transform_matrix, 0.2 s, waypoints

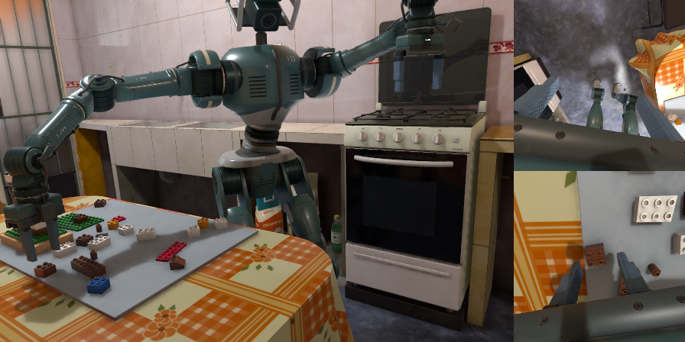R 333 -696 65, 0 0 -100, -71 71 0, 49. L 515 213 373, 0 0 -100, 0 -100 0, 110. Base. Camera 1267 -522 411, -91 35 -23, 37 93 -6
right matrix: -0.707 -0.707 0.000 0.333 -0.707 0.707 -0.001 -0.696 0.001 0.000 -1.000 0.065; gripper: 0.049
left matrix: 1.000 0.000 0.000 0.515 0.000 -1.000 -0.001 0.213 0.000 0.001 -1.000 0.373; gripper: 0.110
base: 0.000 0.000 0.000

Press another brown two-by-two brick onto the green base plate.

right matrix: -0.737 -0.676 0.006 0.341 -0.676 0.737 -0.007 -0.697 0.000 -0.009 -1.000 0.056
